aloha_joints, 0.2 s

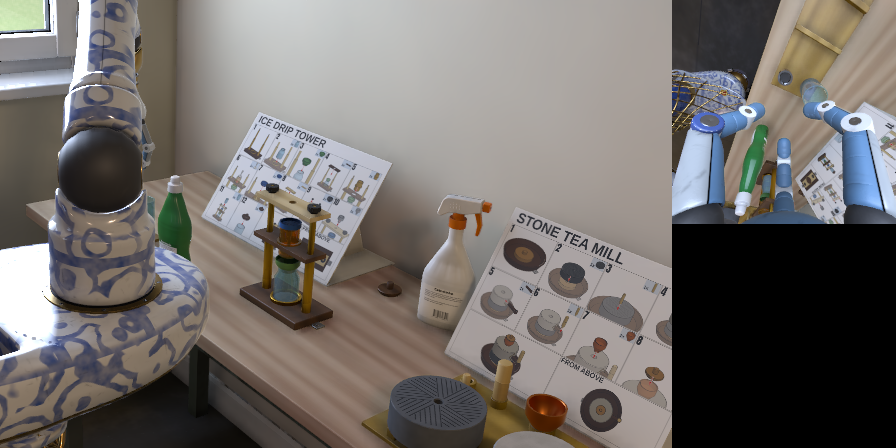R joints -59 46 -1 74 1 60 62, 359 477 877, 0 -1 -100, 100 -8 0, 51, tips 0 -33 146, 29 17 146, -29 17 146. Torso joints 496. Base. Camera -457 -982 1441, 64 67 -37, 74 -67 8
[-1.028, 0.810, -0.025, 1.296, 0.014, 1.047, 1.085, 0.36, 0.000, -0.033, 0.146, 0.029, 0.017, 0.146, -0.029, 0.017, 0.146, 0.496, 0.000, 0.000, 0.000]

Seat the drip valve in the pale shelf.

[-1.036, 0.912, -0.009, 1.269, 0.001, 0.963, 1.049, 0.36, 0.000, -0.033, 0.146, 0.029, 0.016, 0.147, -0.029, 0.017, 0.146, 0.496, 0.000, 0.000, 0.000]
